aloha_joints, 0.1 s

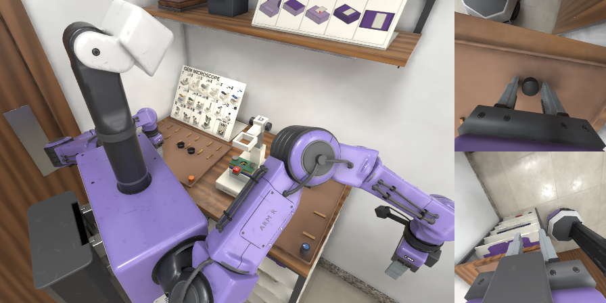R joints 135 -10 -34 90 -163 69 -162, 531 -389 172, 0 0 -100, -98 -22 0, 36. L joints 119 135 56 119 -79 -108 45, 241 550 20, 0 0 -100, -34 94 0, 46. Torso joints 825. Base. Camera 6 -408 812, 43 64 -64, 83 -56 0
[2.070, 2.353, 0.977, 2.085, -1.378, -1.883, 0.792, 0.49, 2.349, -0.182, -0.593, 1.575, -2.840, 1.197, -2.819, 0.38, 0.825, 0.000, 0.000, 0.000]

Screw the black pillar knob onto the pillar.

[2.068, 2.351, 0.975, 2.083, -1.381, -1.875, 0.789, 0.49, 2.349, -0.182, -0.593, 1.576, -2.840, 1.197, -2.819, 0.38, 0.825, 0.000, 0.000, 0.000]
